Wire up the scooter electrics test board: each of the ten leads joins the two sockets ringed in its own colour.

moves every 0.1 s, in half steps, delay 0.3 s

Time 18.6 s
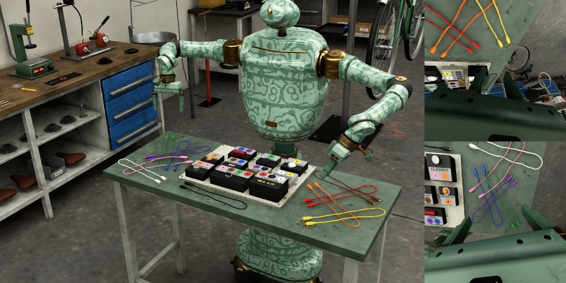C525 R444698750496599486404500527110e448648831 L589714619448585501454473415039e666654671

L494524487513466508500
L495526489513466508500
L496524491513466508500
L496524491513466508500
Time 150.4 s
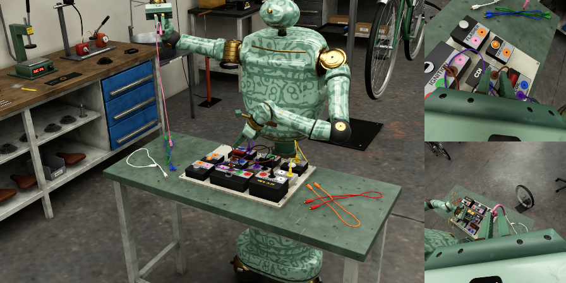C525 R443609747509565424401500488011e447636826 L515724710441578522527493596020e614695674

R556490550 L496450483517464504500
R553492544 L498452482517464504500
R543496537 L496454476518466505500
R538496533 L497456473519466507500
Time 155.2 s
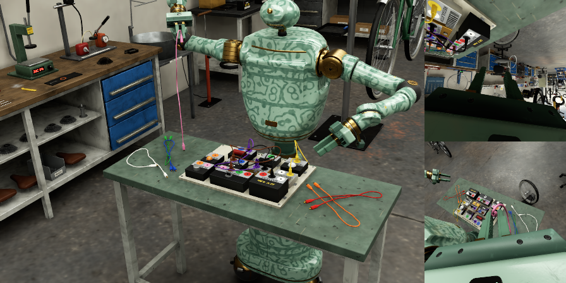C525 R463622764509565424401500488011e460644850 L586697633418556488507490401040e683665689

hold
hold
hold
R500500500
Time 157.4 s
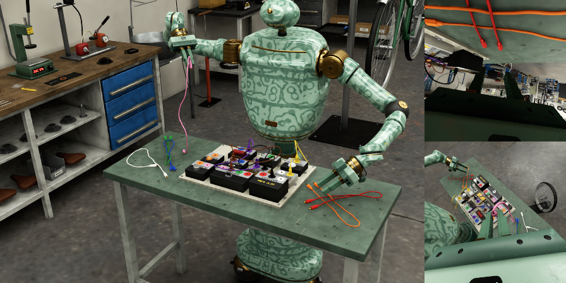C525 R472646737529572437411496454011e450642834 L589734630419557489514500401040e675686693

R512600466507472507500e484516458 L500500500
R510602467507472507500
R508600468505472508500
R510600467506472506500
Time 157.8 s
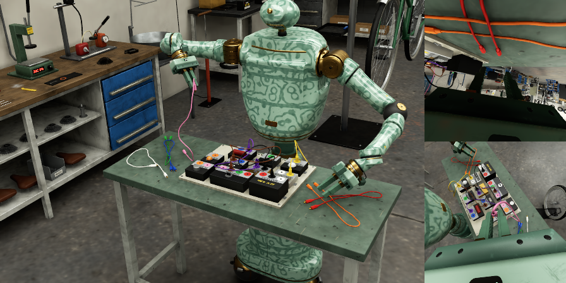C525 R476667728538576448423495436011e446646826 L589737630419557489513500401040e674688693

R510600467506474506500
R509598466505474508500
R510598465505472508500
R513596461507472507500e502530422
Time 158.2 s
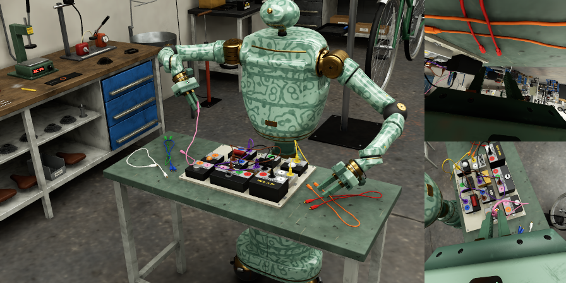C525 R478689721545580461439496421011e444651814 L589736630419557489514500401040e674688693

R515594457507474507500e507528415
R513584454505476508500
R513574454504478507500
R513560458503484505500
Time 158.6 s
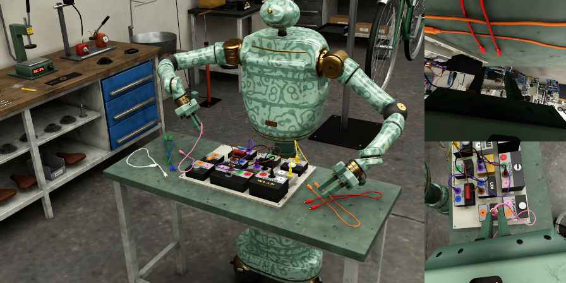C525 R480711714548584475457498410011e443658799 L589736630419557489514500401040e674688693

R514548462502492503500
R509530470
R506518480
R502510489
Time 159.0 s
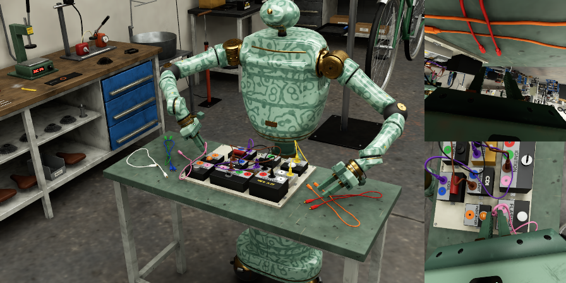C525 R484727704548587487473500404011e447665782 L589736630419557489514500401040e675688693

R502504496
R502500499
hold
hold
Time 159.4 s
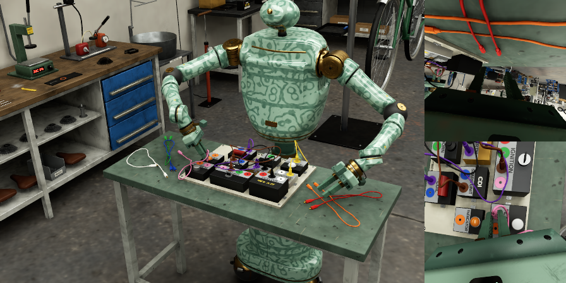C525 R485733699547587487474500404011e449667776 L589736630419557489514500401040e675688693

R500504500 L487510499500500500489
R499508498 L476524499e474528500
R499514498 L473540499
R500514500 L478548500
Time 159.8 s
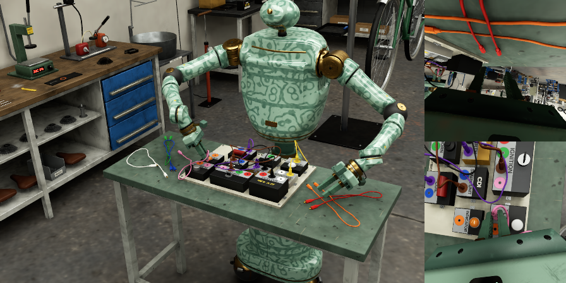C525 R485733699547587487474500404011e449667776 L589736630419557489514500401040e675688693

R501514502 L487546501
R500512500 L494538502
R498512501 L498530501
L499520498
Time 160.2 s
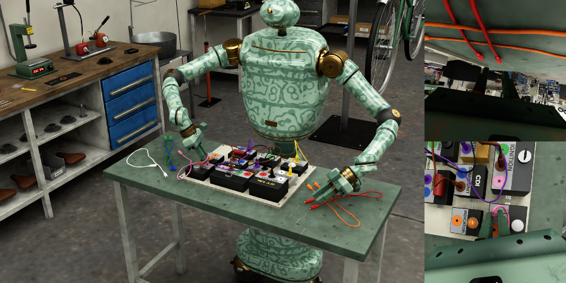C525 R485735699547587487474500404011e450668775 L584744630419557489513500401029e668695693

R500508500 L499510498
hold
L499508498499500498471
hold
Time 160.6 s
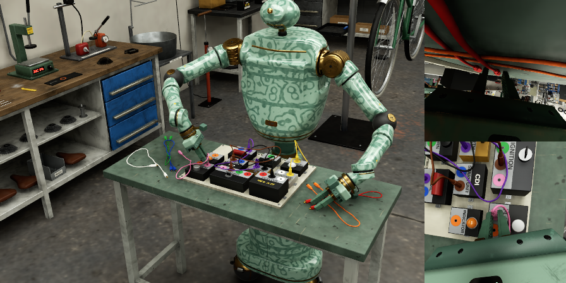C525 R485736699548587487474500404011e450669775 L583750630418557489513500401029e665698694

hold
hold
hold
hold
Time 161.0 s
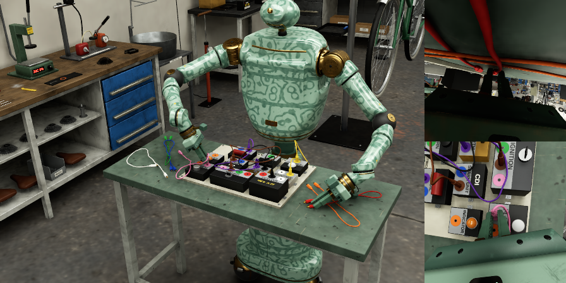C525 R485736699548587486473499404011e450669775 L583750630418557490513500401012e665698694

hold
hold
R500514500 L499492498
R500520500 L500472500
R498522501 L503444501493502500500
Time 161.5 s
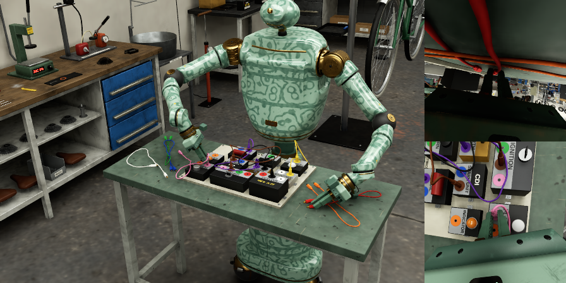C525 R485736699548587487473500404011e450669775 L583750630418557489513500401011e665698694

R498522501 L506428506486506500500
R498520501 L510412512478510500500
L514402517473512499500
L516396521470512498500e556438513
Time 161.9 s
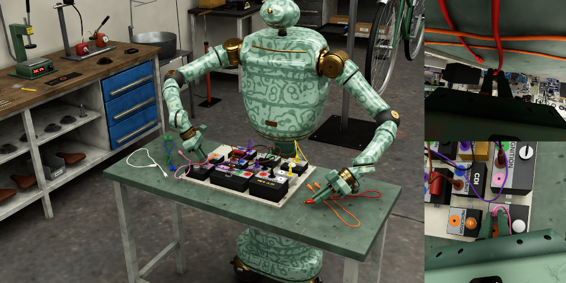C525 R485738699548587487474500404011e450670775 L584742630419557488512496401011e668695694

R500518500 L518396524470514498500e554438520
R500512500 L518398529470514498500e545446526
R500504500 L521396532468514499500
R500500500 L525398534469514501500
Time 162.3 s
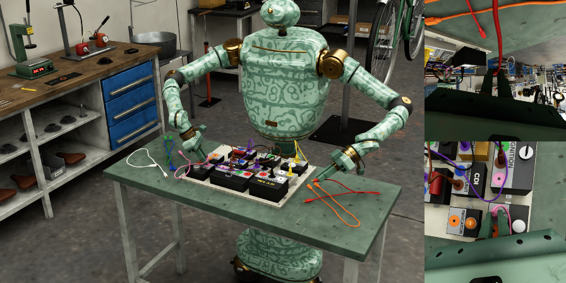C525 R485738699549586487474500404011e451670775 L587722634418555483505476403011e679683695

R500496500 L527398535471514500500
R500494500 L530400535470512498500
L530398535468512499500
L531400537468512499500
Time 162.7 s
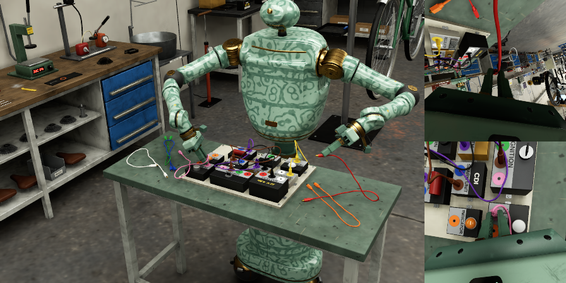C525 R485738699548587487474500404011e450670775 L592700641417552479495455411011e688674703

L531402537470512498500
L531400537471514500500
L529398538469514501500
L529398538468512499500
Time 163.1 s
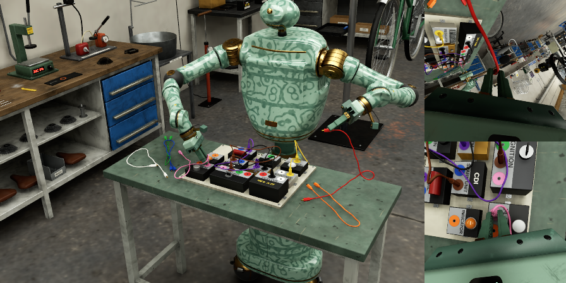C525 R485738699547587487474500404011e450670775 L598679648416548475487436424011e691676711

L530396535468512499500
L529396534469514501500
L528396532469514501500
L526396533468512499500
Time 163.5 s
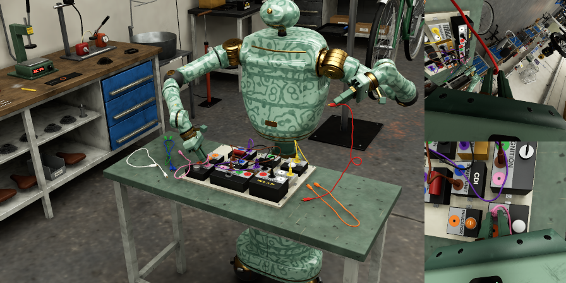C525 R485738699547587487474500404011e450670775 L604658656414543472479421442011e692677714

L525392531468512499500
L523390528469512501500
L521392525469514501500
L517396522471512500500
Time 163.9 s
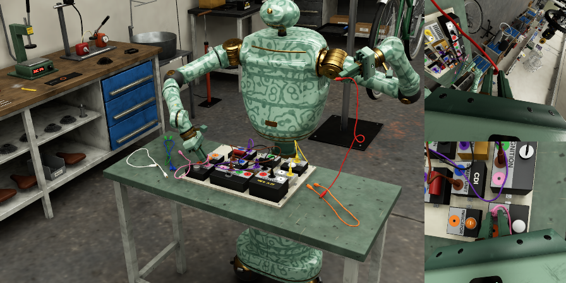C525 R485738699547587487474500404011e450670775 L609636662412538472474411463011e692672710

L515404519474510500500
L510414515484506501500
L507424510493502500500
L504438507
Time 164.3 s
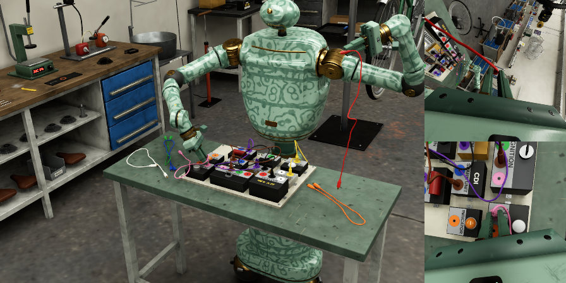C525 R485738699547587487474500404011e450670775 L613614667410532472471406485011e691662701

L503450505
L504462502
L504474502
L503498501
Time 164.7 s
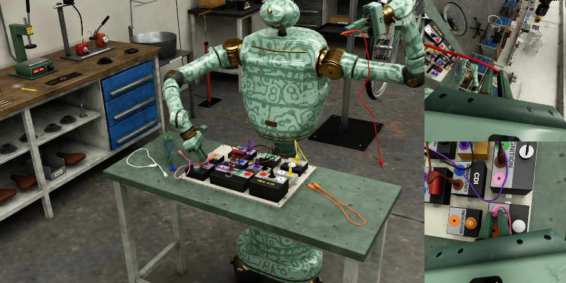C525 R485738699547587487474500404011e450670775 L614599668409531472470405491011e689650695

L500524500
L500552500
L503570501
L503568501
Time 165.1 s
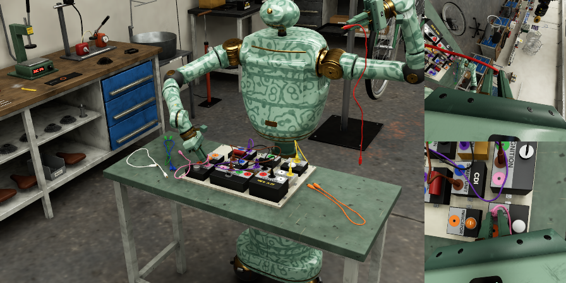C525 R485738699547587487474500404011e450670775 L614596668409531472470405491011e688645693

L501552502
L501530502
hold
hold
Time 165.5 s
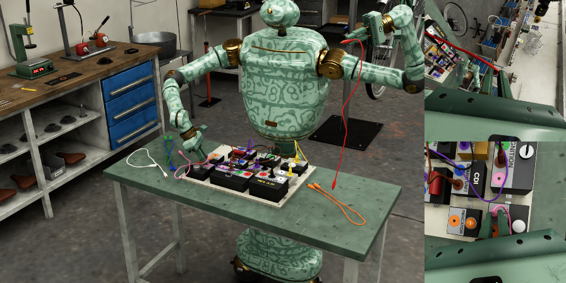C525 R485738699547587487474500404011e450670775 L614609668409531472471405491011e690657698

hold
hold
hold
hold
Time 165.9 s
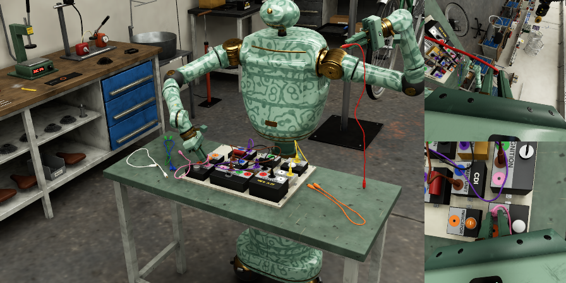C525 R485738699547587487474500404011e450670775 L614612668409531472470405491011e691660699

hold
hold
hold
hold
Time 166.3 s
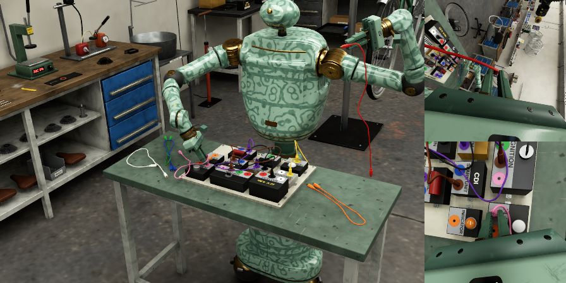C525 R485738699547587487474500404011e450670775 L614612668409531472470405491011e691660699

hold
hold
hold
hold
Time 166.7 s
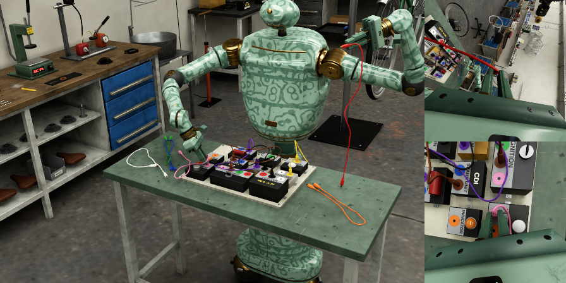C525 R485738699547587487474500404011e450670775 L614612668409531472470405491011e691660699

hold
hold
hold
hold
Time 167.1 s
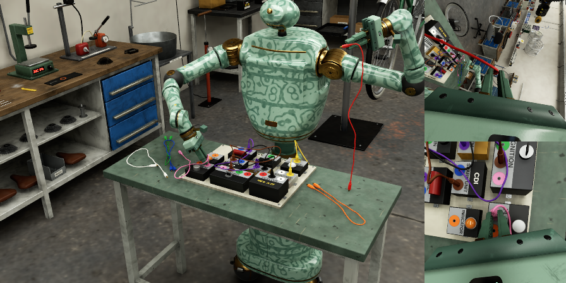C525 R485738699547587487474500404011e450670775 L614612668409531472470405491011e691660699

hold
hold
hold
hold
